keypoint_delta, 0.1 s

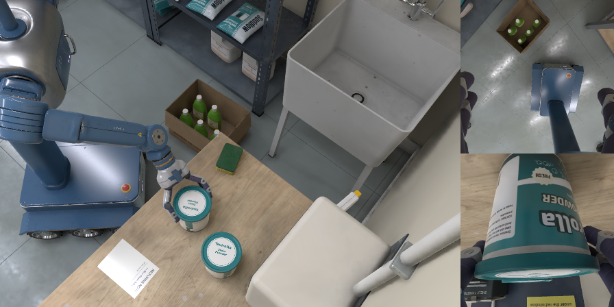R -78 1119 445, 45 73 -51, 75 -1 66, 95, tips 0 -58 146, 12 53 147, -12 55 146. L -148 902 1152, 0 100 0, 7 0 -100, 126, tips 0 75 145, 12 -74 147, -12 -74 147. Camera 1223, 3 88 48, 100 -3 0

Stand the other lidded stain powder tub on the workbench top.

R500501500511499510488500491t500506501i500494501m500493501 L500500500500500501500501501
